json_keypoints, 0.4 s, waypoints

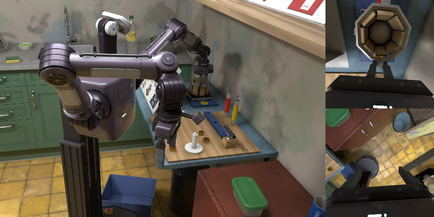R 405 -312 297, 0 0 -100, 0 -100 0, 110. L 337 697 126, 12 -5 -99, 85 52 8, 18. Base. Camera 606 -1049 842, -26 85 -46, 95 31 5
{"right": {"points": [405.0, -311.9, 417.1, 404.8, -246.9, 297.2, 404.8, -376.9, 297.1]}, "left": {"points": [321.8, 702.3, 245.1, 352.5, 706.7, 127.7, 320.7, 687.0, 124.6]}, "base": [0.0, 0.0, 0.000]}

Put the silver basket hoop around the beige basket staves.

{"right": {"points": [404.9, -312.3, 417.0, 404.9, -247.2, 297.1, 404.8, -377.2, 297.0]}, "left": {"points": [332.6, 699.8, 233.9, 347.5, 702.2, 114.4, 330.5, 691.7, 113.8]}, "base": [0.0, 0.0, -0.001]}
